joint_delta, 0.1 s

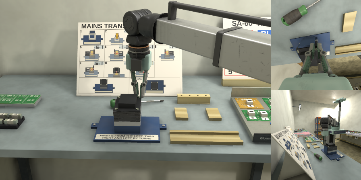R joints 46 92 174 174 0 -92 52, 609 -583 104, 0 0 -100, -99 15 0, 8. Torso joints 608. Base. Camera 566 285 505, 6 -91 -41, -100 -6 -2

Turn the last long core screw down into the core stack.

R501500497497499499854492 B500500500
